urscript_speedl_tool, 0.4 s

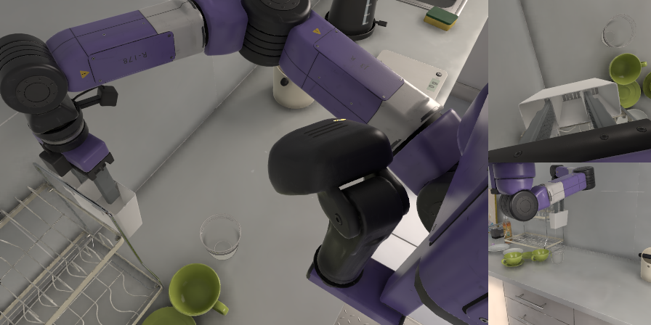R -266 569 352, 0 100 0, 83 0 -55, 50. Camera 1687, -1 82 58, 100 1 0

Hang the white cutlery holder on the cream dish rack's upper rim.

speedl(in_tool([-0.030, 0.004, 0.003, 0.00, 0.00, 0.00]), a=5)
rq_move(162)
